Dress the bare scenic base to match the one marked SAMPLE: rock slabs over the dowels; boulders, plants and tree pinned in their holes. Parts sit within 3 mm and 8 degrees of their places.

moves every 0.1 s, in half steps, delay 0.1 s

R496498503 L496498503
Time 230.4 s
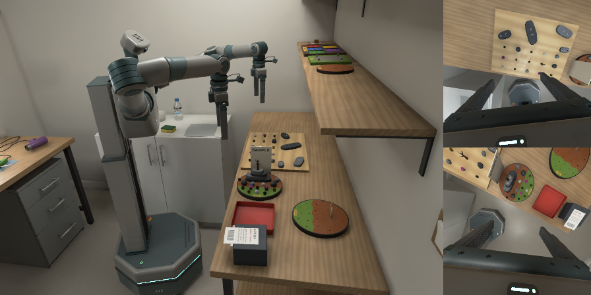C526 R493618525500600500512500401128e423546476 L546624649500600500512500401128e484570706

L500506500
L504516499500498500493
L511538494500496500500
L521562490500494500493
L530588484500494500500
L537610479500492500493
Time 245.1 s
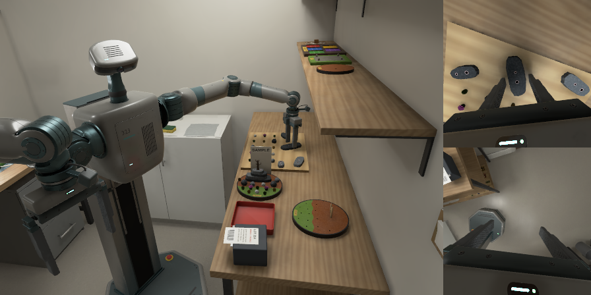C526 R415618372500600500444500417128e331546380 L588688627500600500528500404064e507601645

L498516500
L498510500
L498504498500500500494
hold
hold
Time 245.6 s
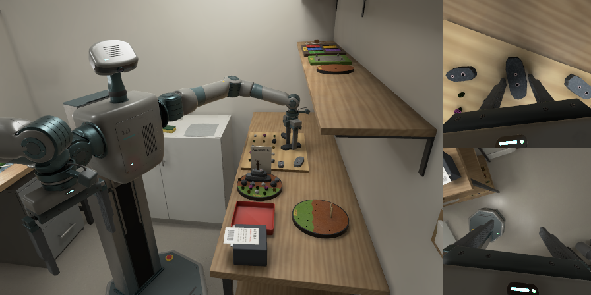C526 R415618372500600500444500417128e331546380 L588691627500600500528500404058e508602644

L498498500500500500494
hold
L498498500500500500494
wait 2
L498496498
L497486493
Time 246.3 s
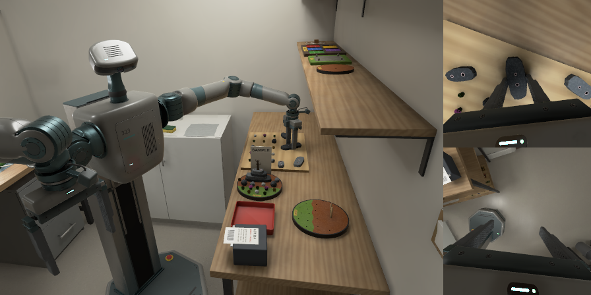C526 R415618372500600500444500417128e331546380 L588691627500600500528500404053e508602644

L498472480
L499460451
L501454418500498500500
L501456384500494500500
Re500498500 L502462359500490500500e541484460
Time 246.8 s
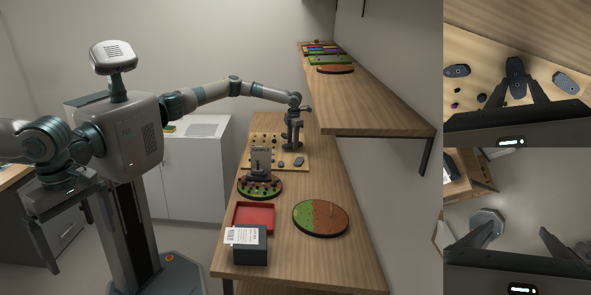C526 R415618372500600500444500417128e331546380 L589685618500600500528500404053e508601643

L502468347500484500500
L501472343500478500500
L499478343500470500500
L501480341500466500500
L501482341498460500500
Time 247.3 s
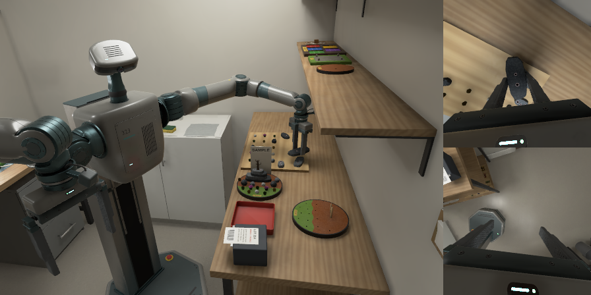C526 R415618372500600500444500417128e331546380 L590680586500600501543501410053e518598633

L501482341498458500500e560482409
L501482341498456498500
L503482341500458498500
L501482341500456498500
L501482341500456500500
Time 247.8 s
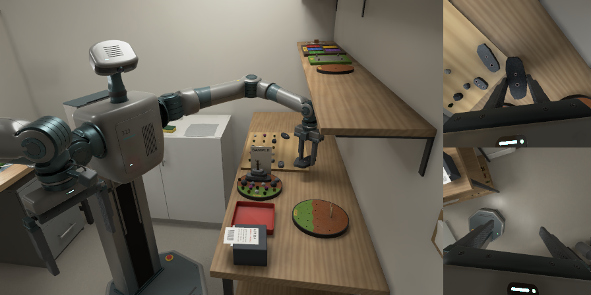C526 R415618372500600500444500417128e330546380 L591676552500600501568501427053e531595614

L501484343498456500500e546490377
L503484343498456500500e541490370
L503482343500458498500e534490365
L501482341500460498500e528490356
L501484341500462498500
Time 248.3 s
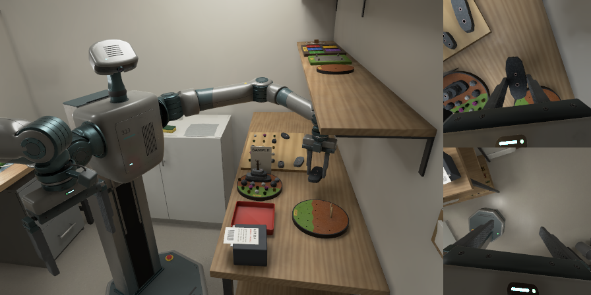C526 R415618372500600500444500417128e330546380 L591673518499600501588501452053e540593588

L501486343500466498500
L502490349500472498500
L502498357500480498500
L499508378498486498500
L500518402498490498500
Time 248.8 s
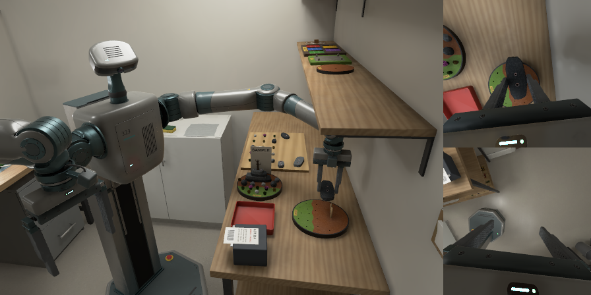C526 R415618372500600500444500417128e330546380 L592672485499600501596501472053e543593557

L500522435e487518421
L499524464
L499516486
hold
hold
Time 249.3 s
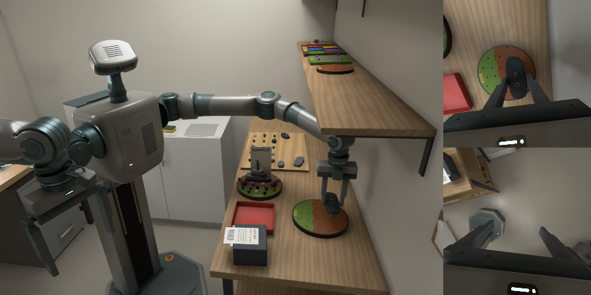C526 R415618372500600500444500417128e330546380 L592676474500600500597500475053e541597541

hold
hold
hold
L499498504
L501500506
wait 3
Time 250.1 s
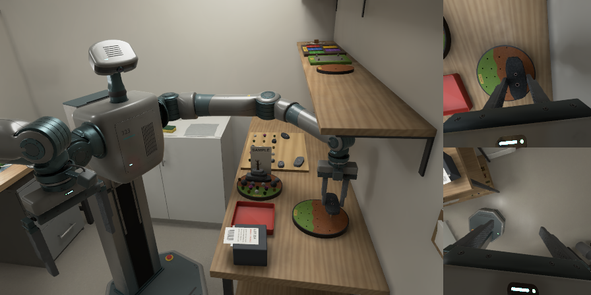C526 R415618372500600500444500417128e330546380 L593677474500600500597500475053e541597541

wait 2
L499498504
L499502504
L499506504
L499510504
L499512504
L499512504
L498512502
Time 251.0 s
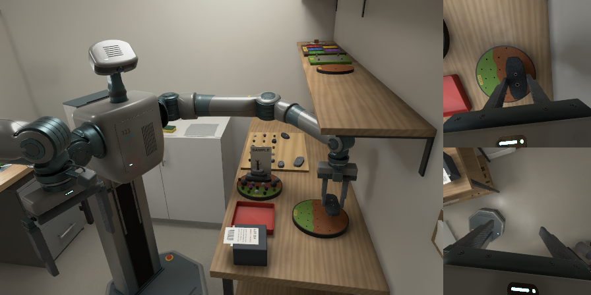C526 R415618372500600500444500417128e330546380 L593679474500600500597500475053e541598542

L498510502
L498510502
L498512502
L498512502
L498512502
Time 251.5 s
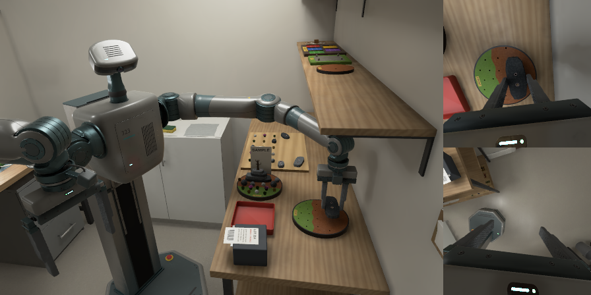C526 R415618372500600500444500417128e330546380 L593681474500600500597500475053e541600541

L498512502
L498512502
L498512502
L498512502
L498510502
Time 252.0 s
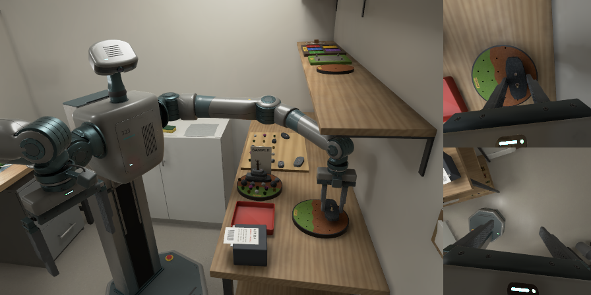C526 R415618372500600500444500417128e330546380 L593685474500600500597500475053e541602541

L498510502
L498510502
L499512504
L499512504
L499512504
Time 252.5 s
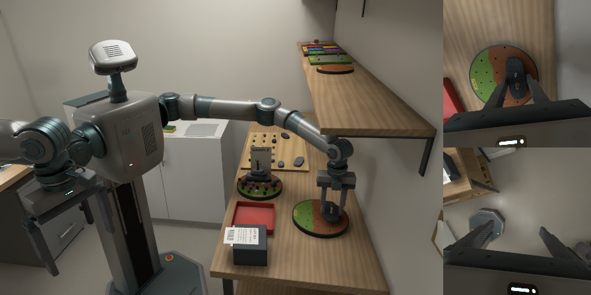C526 R415618372500600500444500417128e330546380 L593687474500600500597500475053e541603541

L498512502
L498510502
hold
hold
hold
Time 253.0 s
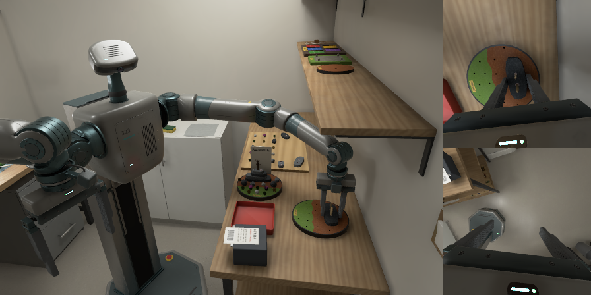C526 R415618372500600500444500417128e330546380 L593690474500600500597500475053e541605540

hold
L498500502500500500510
L498500502500500500508
hold
hold
L498490502
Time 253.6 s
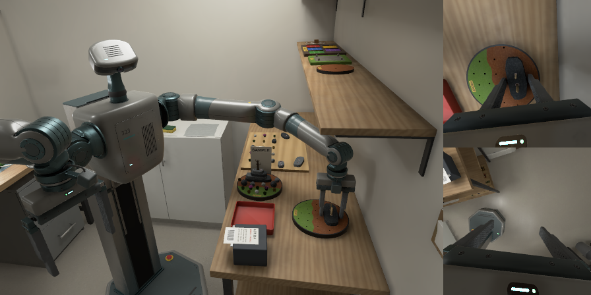C526 R415618372500600500444500417128e330546380 L593690474500600500597500475061e541605540

L498476502
L498462513
L498452533500502500500e508468531
L496454566500504500500e513466567
L495460605e514462607
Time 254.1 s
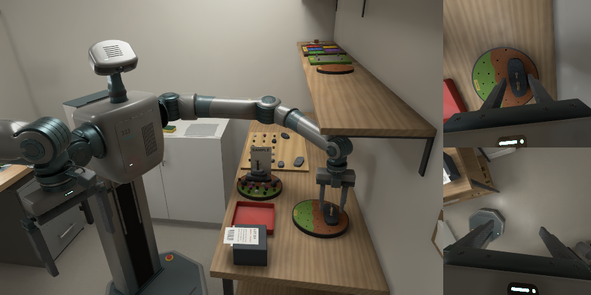C526 R415618371500600500444500417128e330546380 L593684477500600500597500475061e541602543

L493472636500506500500
L492480654500510502500
L492490660500512502497
L492496662500512502500
L492500662500514502500
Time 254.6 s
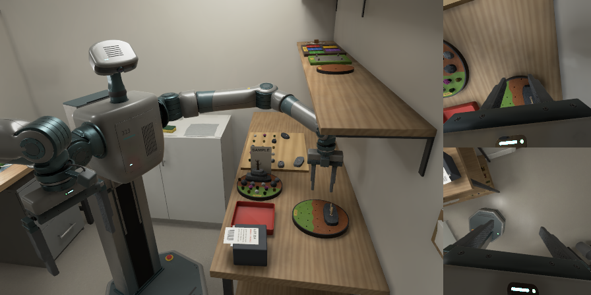C526 R415618372500600500444500417128e330546380 L592679506501600500595500469061e543596571

L492500662500514502500e472496631
L490500661500514502500
L490500661500514500500
L490502661500514500497
L492502662500512500500
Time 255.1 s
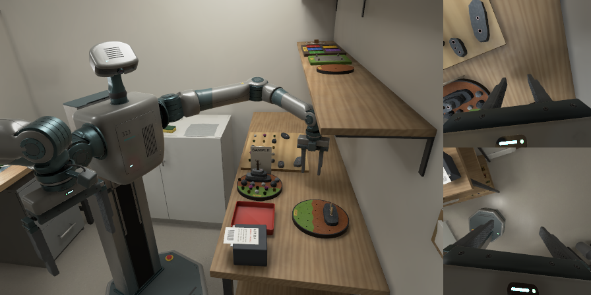C526 R415618372500600500444500417128e330547381 L590680540500600500591500459055e537596601

L491504658500512502500e448504601
L492506652502510502500
L493508636502508500500
L494512617502506500500
L495514591
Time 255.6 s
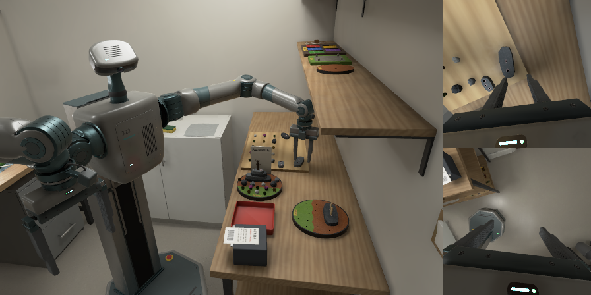C526 R415618372500600500444500417128e330546380 L589682572500600500588500452055e525597624

L495516562
L496512535
hold
L497502507
hold
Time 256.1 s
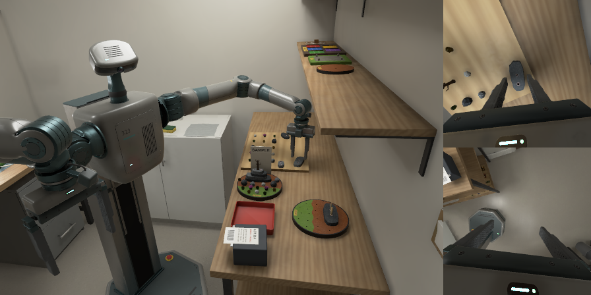C526 R415618372500600500444500417128e330546380 L588684582500600500587500451055e520599631

hold
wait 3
L497498496
hold
L497496496
hold
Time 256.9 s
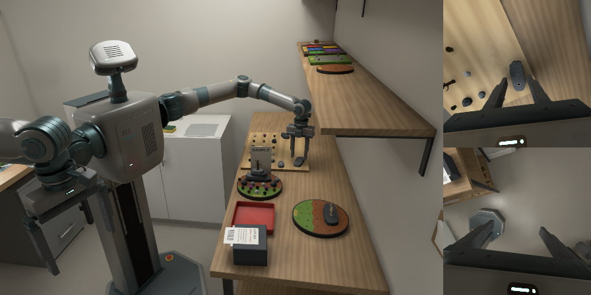C526 R415618372500600500444500417128e330546380 L588685582500600500587500451055e520599630

hold
L498498500
hold
L498500500
L498508500
L498516500
L498524500
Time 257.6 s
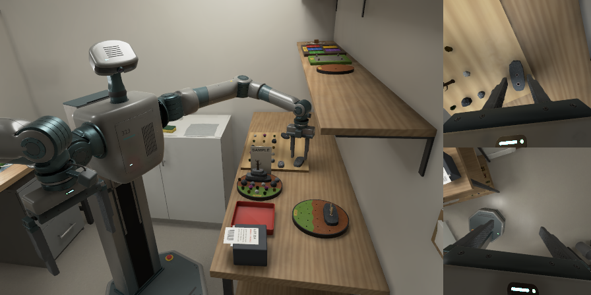C526 R415618372500600500444500417128e330546380 L588685582500600500587500451055e520599630

L498526502
L498524502
L498518500
hold
L498504498500500500494
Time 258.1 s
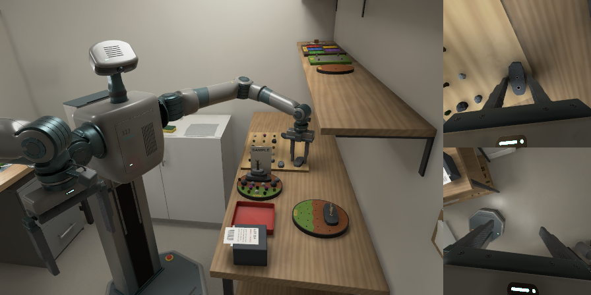C526 R415618372500600500444500417128e330546380 L588691582500600500587500451055e521601630

L498500500
L498498500500500500494
hold
L498498500500500500494
hold
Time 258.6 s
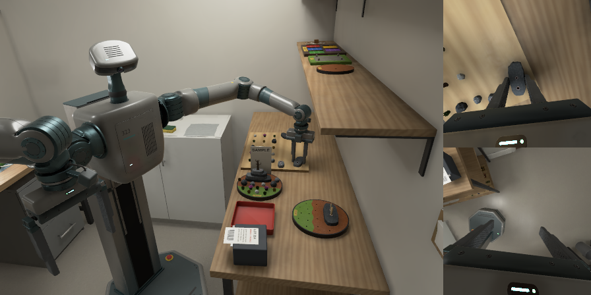C526 R415618372500600500444500417128e330546380 L588691582500600500587500451043e521601629

L498496498
L498490490
L500480478
L501472449
L501466420e528486456
L502464390500498500500e541484437
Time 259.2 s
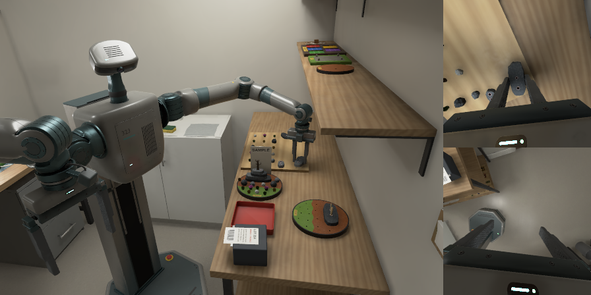C526 R415618372500600500444500417128e330546380 L589688577500600500587500451043e522600628

L504464371500494500500e548482422
L504466359500492500500e552484409
L505468355498490498500e552486401
L503468353498488498500e549484395
L503470353498486500500e546486388
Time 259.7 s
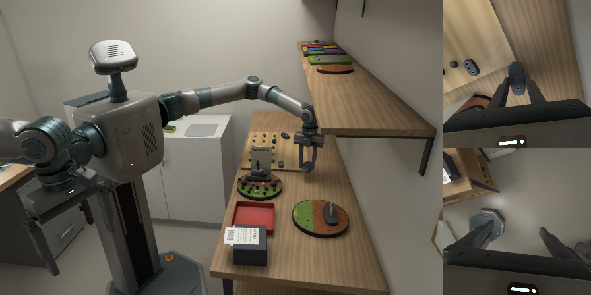C526 R415618372500600500444500417128e330546380 L590682549500600500590500456043e532597612

L503470353500486500500e541486382
L505472353500486500500e536490377
L502472351500486498500e532488370
L505474353500486498500
L505474353500486498500
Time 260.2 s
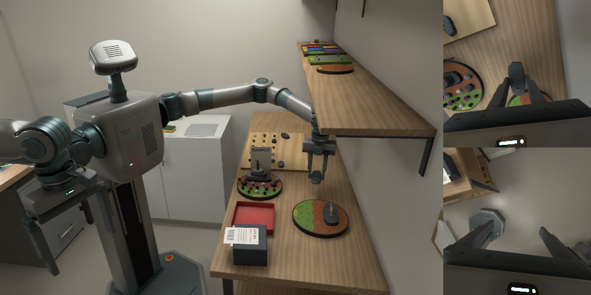C526 R415618372500600500444500417128e330546380 L591676517499600500594501465043e541594587

L503476353498488498500
L502484359498490498500
L502490369500490498500
L504502389
L502510412500494498500e490514392
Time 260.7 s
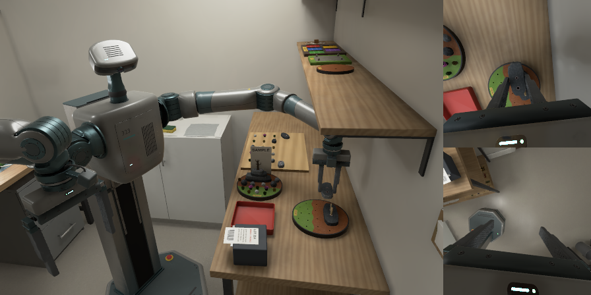C526 R415618372500600500444500417128e330546380 L592673487500600500596500473043e543594559

L501518441e490514425
L500520467
hold
hold
L500500502
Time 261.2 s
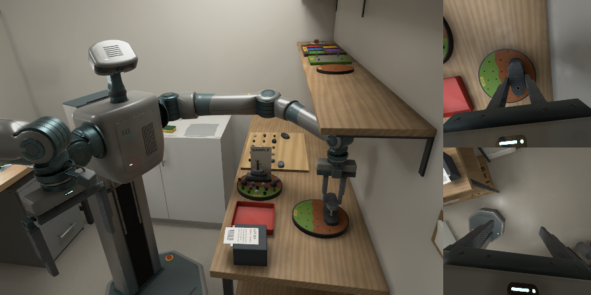C526 R415618372500600500444500417128e330546380 L593676477500600500597500475043e542596544

hold
hold
hold
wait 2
L499498506
hold
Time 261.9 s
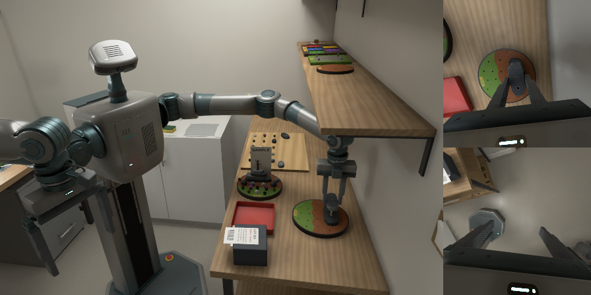C526 R415618372500600500444500417128e330546380 L593676477500600500597500475043e542596544

hold
hold
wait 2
L500500502500498502500
L500502502
L500506502500498500500
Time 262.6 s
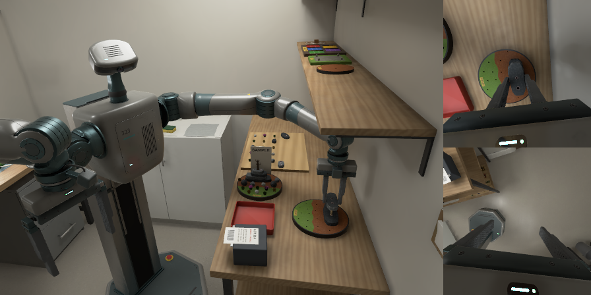C526 R415618372500600500444500417128e330546380 L593676477500600500597500476043e542596545

L498510502
L498512502
L498512502
L498512502
L498512502
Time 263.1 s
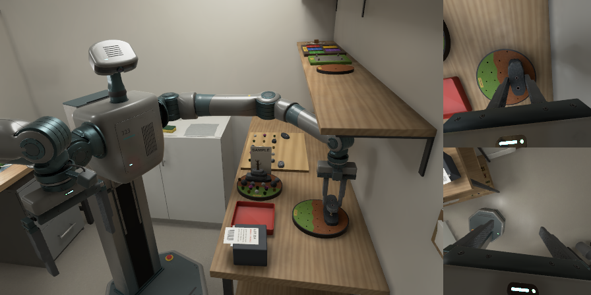C526 R415618372500600500444500417128e330546380 L593679477500600500597500476043e542598544

L498512502
L498510502
L498510502
L498510502
L498512502
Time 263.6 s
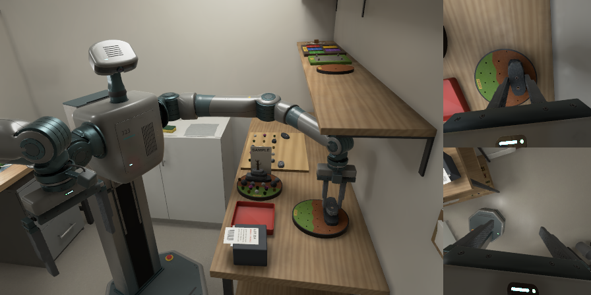C526 R415618372500600500444500417128e330546380 L593682477500600500597500476043e542599544

L498512502
L498512502
L498510502
L498510502
L498510502
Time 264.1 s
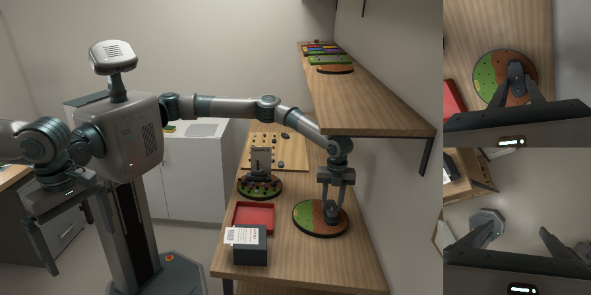C526 R415618372500600500444500417128e330546380 L593685477500600500597500476043e541601543

L499512504
L499510504
hold
L498500502
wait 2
L498500502500500500510
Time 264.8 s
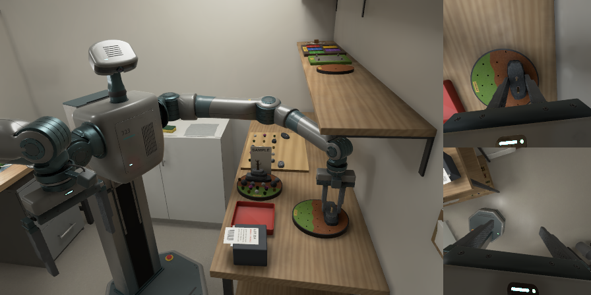C526 R415618372500600500444500417128e330546380 L593687477500600500597500476043e541603543

L498500502500500500508
hold
hold
L498488502
L498474502
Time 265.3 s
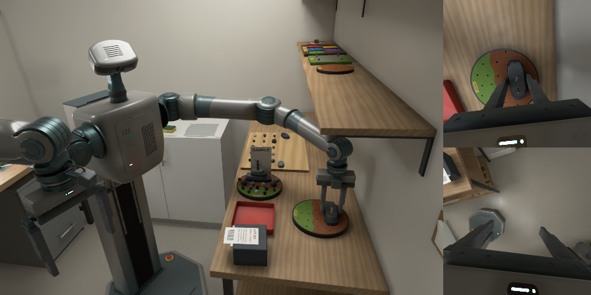C526 R415618372500600500444500417128e330546380 L593687477500600500597500476051e541603543

L498452509
L497430517e503462516
L498420541498498500500e507452546
L496426578e509452582
L496444617500496502500e507462615
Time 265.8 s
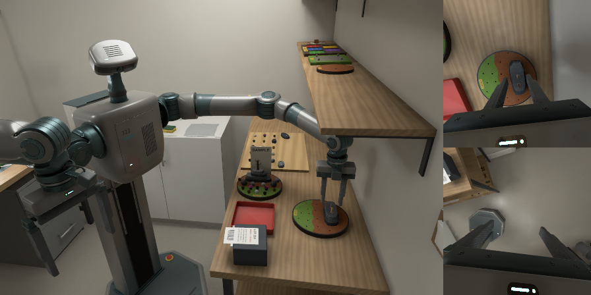C526 R415618371500600500444500417128e330546380 L593677479500600500597500476051e542597547

L495462645500494502500e504476638
L495480658500492502500e496486643
L494494664500490502500e487494647
L494504664500488500500e482500640
L492508664500486500500e475504635
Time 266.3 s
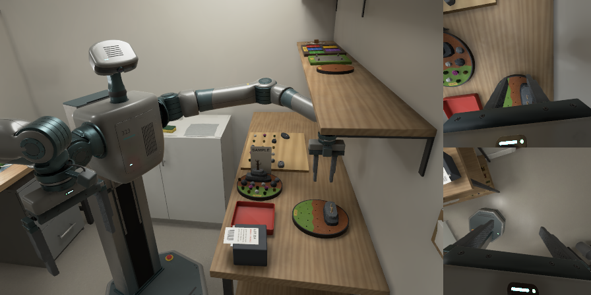C526 R415618372500600500444500417128e330546380 L593669508500600500598500481051e542591576

L492510664500484500500
L492510662500484502500
L492510664500482502500
L494510664500482502500
L494510664500482500500
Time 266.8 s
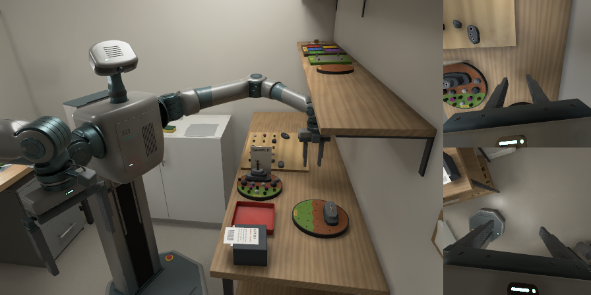C526 R415618372500600500444500417128e330546380 L591672542500600500600500492051e535592606

L492510662502482500500e445510598
L492510662502482500500
L492510662502482502500
L492510664500482502500
L492510662500482500500
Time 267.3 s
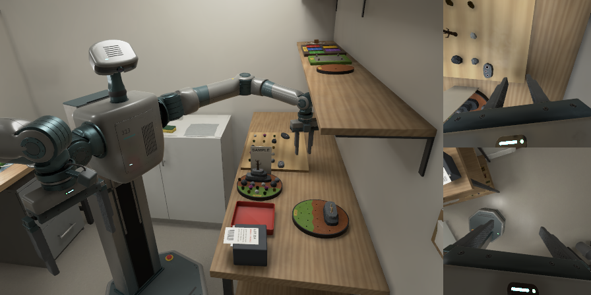C526 R415618372500600500444500417128e330546380 L590674577500600500600500505051e522595628

L494510662500482500500
L494510662502482500500
L494510664502484500500
L492510664502484500500
L492510664502486500500
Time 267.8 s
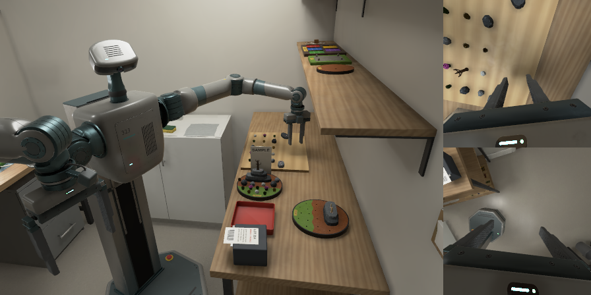C526 R415618372500600500444500417128e330546380 L589677611500600499598501518051e510599641

L492510662502488500500
L493512658502492500500
L492514654502494500500
L494516640502496498500
L494516619502496498500
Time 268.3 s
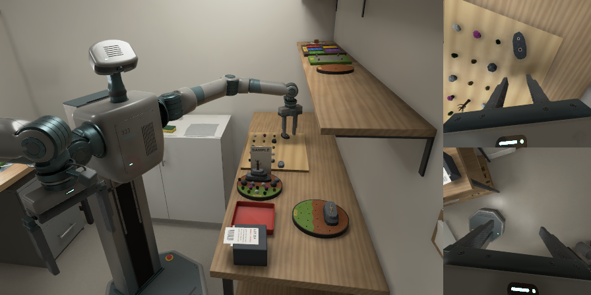C526 R415618372500600500444500417128e331546380 L588680646499600499597501526051e504601647

L495516591
L495516560
L496514535
hold
hold
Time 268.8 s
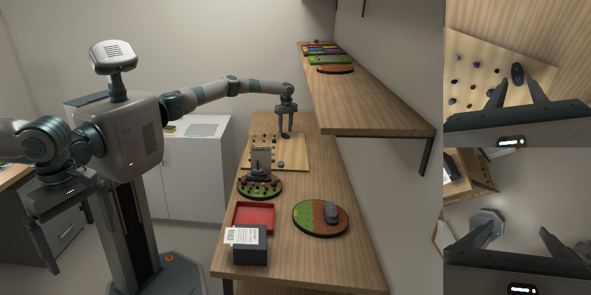C526 R415618372500600500444500417128e331546380 L588684664500600500596500528051e506602646

hold
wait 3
L497496496
L495496495
hold
hold
